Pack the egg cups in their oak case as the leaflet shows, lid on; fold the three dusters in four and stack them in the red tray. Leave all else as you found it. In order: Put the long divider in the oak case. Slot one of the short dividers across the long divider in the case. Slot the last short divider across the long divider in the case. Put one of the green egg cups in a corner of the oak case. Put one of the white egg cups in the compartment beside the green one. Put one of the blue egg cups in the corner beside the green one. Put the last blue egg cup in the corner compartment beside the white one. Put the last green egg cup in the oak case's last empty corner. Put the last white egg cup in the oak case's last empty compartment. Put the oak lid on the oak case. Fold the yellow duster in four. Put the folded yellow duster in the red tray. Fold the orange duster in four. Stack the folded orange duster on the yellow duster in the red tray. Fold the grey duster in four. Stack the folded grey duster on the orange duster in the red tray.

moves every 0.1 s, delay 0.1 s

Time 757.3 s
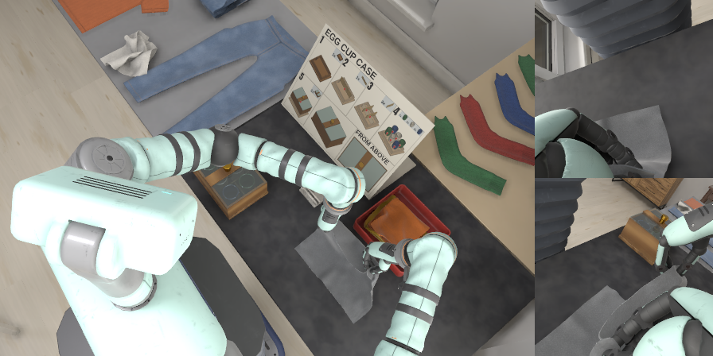C564 R569769320494596474430514570000t516536603i517549605m503547604e556728253 L544769354517585549527448581000t513463603i518455604m503454605e478723375

R509510507 L506510505502501497500
R508510507500500498500 L506510506502500497500
R508510507501500497500 L506511506501500497500
R507511506502500496500 L506511505501501498500
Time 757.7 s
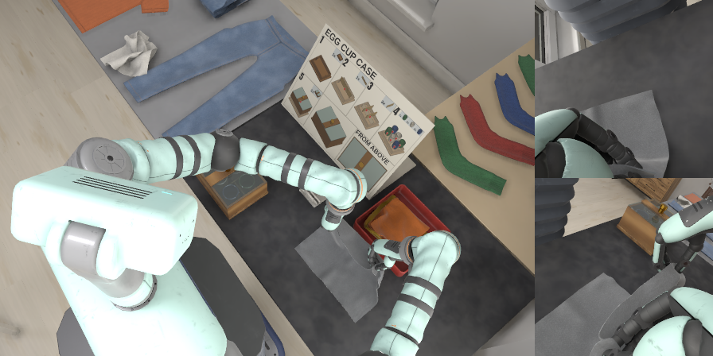C564 R573774322495596474430515570000t516536603i517549605m503547604e555727258 L547774356520584551526445579000t513463603i518455604m503454605e478724374

R507511506502501495500 L507511505501501498500
R507511506502501494500 L507511505502500498500
R507511506502500494500 L506512505502500498500
R506512505502500494500 L506512505501501498500
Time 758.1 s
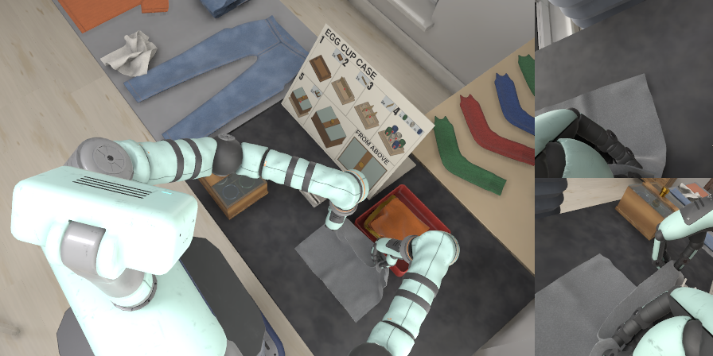C564 R577780325501597477432518571000t516536603i517549605m503547604e554727261 L550780359522582553525443578000t513463603i518455604m503454605e479725371

R505512505502501494500 L506512505501501498500
R504509504502501495500 L505509504501500498500
R502505502502500497500 L503505503501500498500
R500502501501500498500
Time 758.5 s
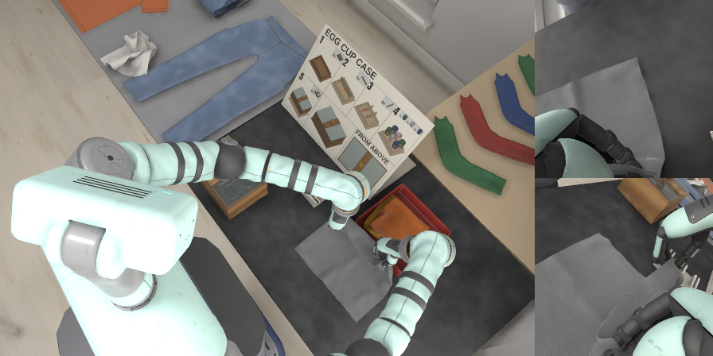C564 R580785328508598479433521572000t516536603i517549605m503547604e552728263 L553785361524581554524441577000t513463603i518455604m503454605e481725368

L499499500
hold
R499498499
hold
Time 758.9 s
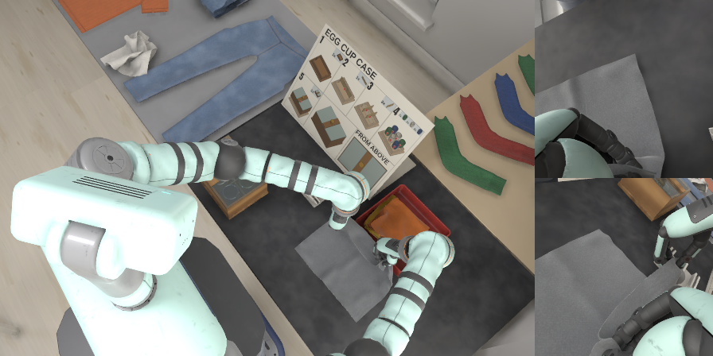C564 R580785328509598480434521572000t516536603i517549605m503547604e552728263 L553785361525580554524441577000t513463603i518455604m503454605e481725368

hold
hold
R496497498 L496497497
R493495495501501499500 L493496495
R490495492 L490495493
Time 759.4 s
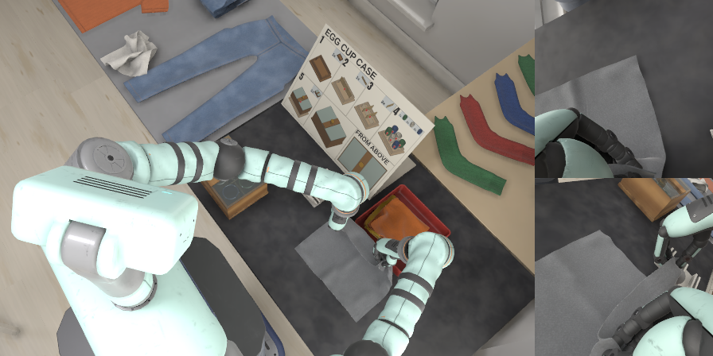C564 R579785327509598480434521572000t516536603i517549605m503547604e552729262 L553785361525580554524441577000t513463603i518455604m503454605e480726368

R488496489502501499500e494512484 L488495490
R488497489502501499500 L487496490
R488497490501501498500 L488496490500500501500
R489498490501502498500 L488498490e494507499
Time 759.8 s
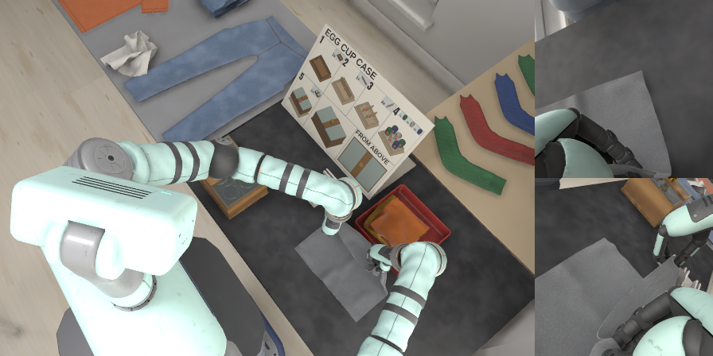C564 R575784323511598482436521574000t516536603i517549605m503547604e550734254 L548784356525580554524440577000t513463603i518455604m503454605e477728370

R489499490501502499500 L489499491500500500500e493508499
R489501490501502500500 L489501491501500499500
R489502491501503500500 L488502490502501498500
R489504491500503500500 L488504490
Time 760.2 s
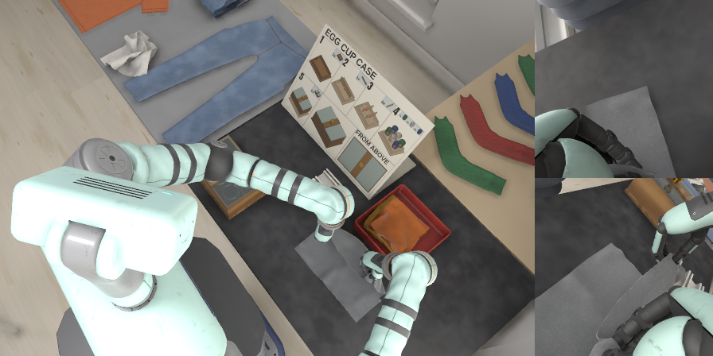C564 R570784319512598484439520576000t516536603i517549605m503547604e547738247 L543784352526579555524439576000t513463603i518455604m503454605e474731370

R490505490500503500500 L488506491501500499500
R491506491500503500500 L489507491501500498500
R491507491500503499500 L490507491501500498500
R491507491 L491507491
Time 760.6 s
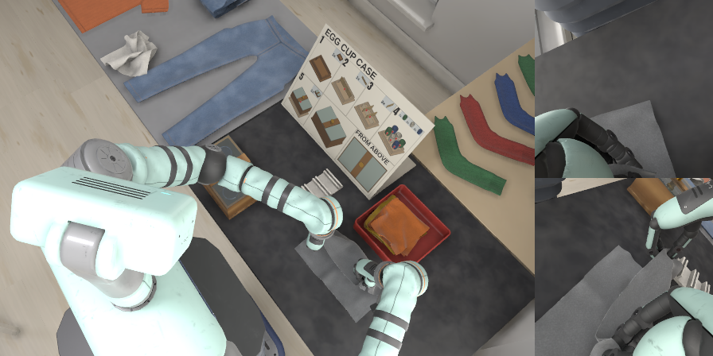C564 R566787315512598483442521579000t516536603i517549605m503547604e544741241 L539787348528578557523437575000t513463603i518455604m503454605e470734370

R491506492 L491508491
R492507492 L491508492
R492508492 L491508492
R492509492 L492509492
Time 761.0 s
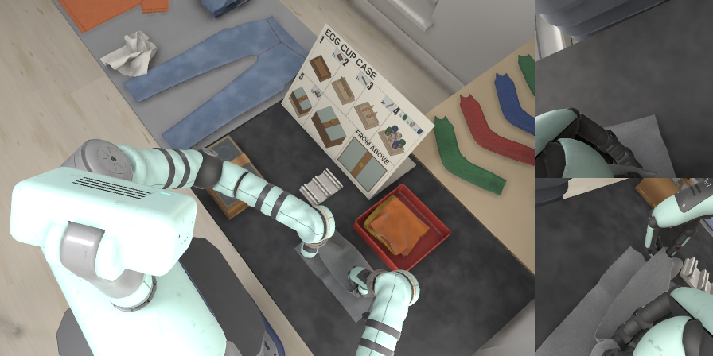C564 R563791311513598483443521580000t516536603i517549605m503547604e541743237 L535791344528577557522437574000t513463603i518455604m503454605e467737369

R493509493 L493510493
R495507495 L494508495
R496505496 L496505497
L498502498
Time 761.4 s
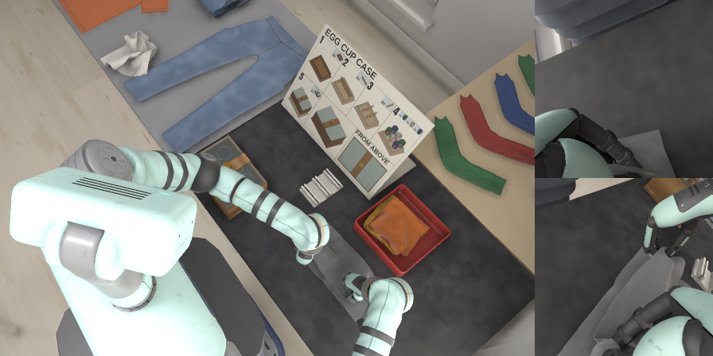C564 R561795308513598483443521580000t516536603i517549605m503547604e539745234 L533796342528577557522437574000t513463603i518455604m503454605e465739367

hold
hold
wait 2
R499501495501501500500 L499500496501501499500
R499503490 L499501492
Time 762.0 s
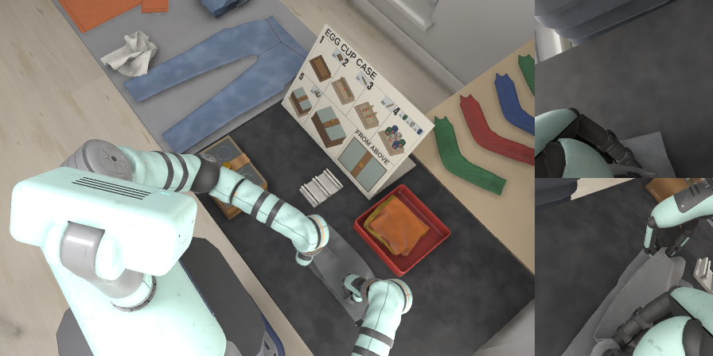C564 R561796308512598483443521580000t516536603i517549605m503547604e538745234 L533796341528577557523437575000t513463603i518455604m503454605e465739367

R499504489503500502500 L500502491
R500505489505500504500 L500503491
R499505493504500503500e492503496 L499503494
R498506497502500501500 L497503497
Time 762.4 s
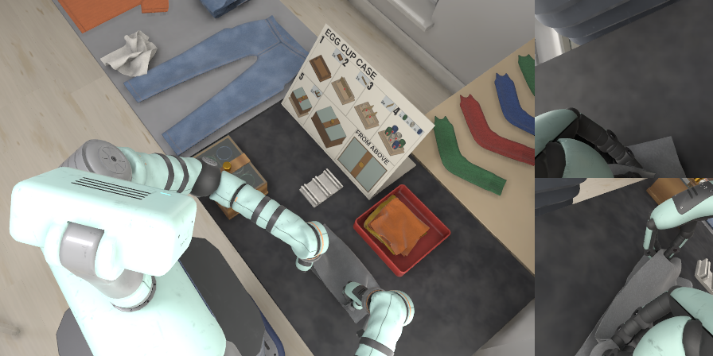C564 R561799303509599488443514581000t516536603i517549605m503547604e535746229 L533798337529577557523436574000t513463603i518455604m503454605e466740364

R497506501504500503500 L496503500
R496506502507500505500 L496502502
R497504502509501506500 L496501502
R498503501509500506500 L496501502
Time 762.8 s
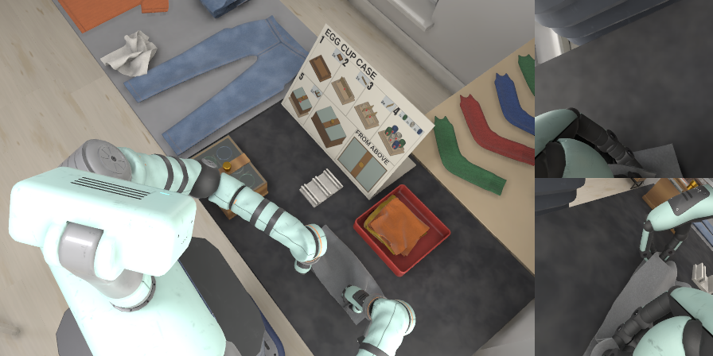C564 R560801303504600495443507582000t516536603i517549605m503547604e533747229 L532799337529577557523436574000t513463603i518455604m503454605e466740364

R498502500505500504500 L497501502
R498501500502500501500 L498500501
Rt498508497i500491497m501498500
Rt498499500i500497499m500501501
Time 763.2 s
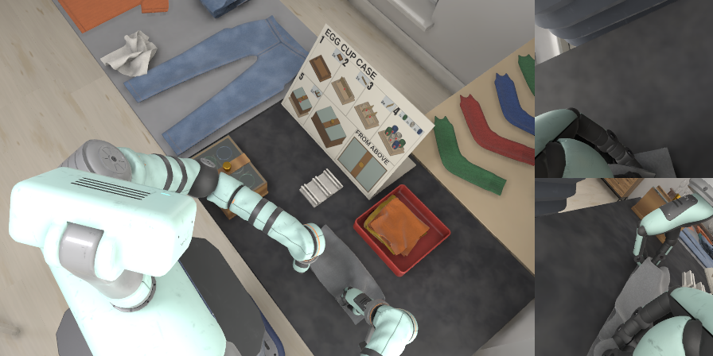C564 R559803304498600503443496582000t516536603i517549605m503547604e532748229 L531800338529577557523436574000t513463603i518455604m503454605e465741364

Rt497493501i500501500m500503501
Rt497492501i500502500m500503500
Rt497492501m500503500
R499499500i500504500m500503500
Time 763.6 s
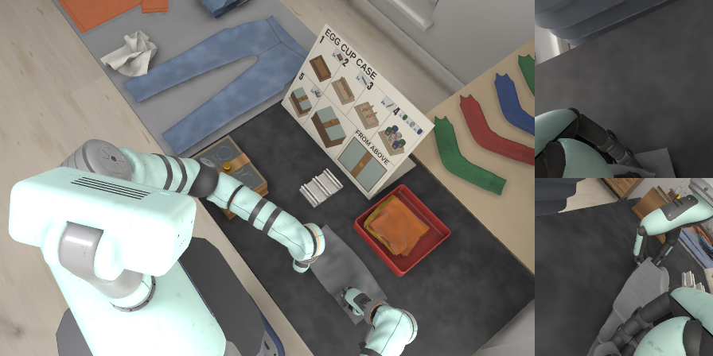C564 R559803304498600503443496582005t514531604i517549605m503549605e532748229 L531800338529577557523436574000t513463603i518455604m503454605e465741364

Rt499495500 L498499501
Rt500494500i500503500m500503500 L498499502
Rt500493500i500503500m500503500 L498499502
Rt500492500i500503500m500504500 L498498501
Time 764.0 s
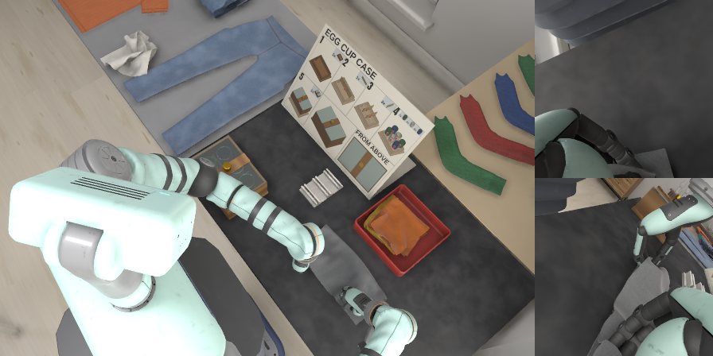C564 R559803304498600503443496582014t512526604i518553605m503553605e532748229 L531800338529577557523436574000t513463603i518455604m503454605e464741365

Rt500492501i500503501 L498498501
R499499499t500492501i500504501m500504501 L498499502
Rt500493501i500504500m500503500 L498499502
Rt501494500i500504499m500503500 L498498501
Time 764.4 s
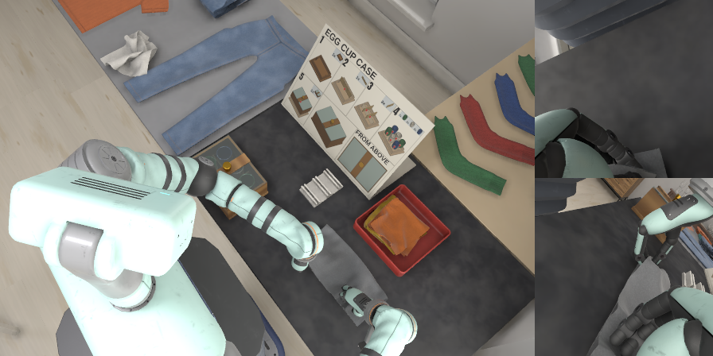C564 R559803304498600503443496582024t512520604i518556606m503556605e532748229 L531800339529577557523436574000t513463603i518455604m503454605e464741365

Rt501494500i500504500m500503500 L498498501
Rt501494500m500503500 L498499502
Rt501494500i500503500m500504500 L498499502
Rt500494500i500503500m500504500 L497499502
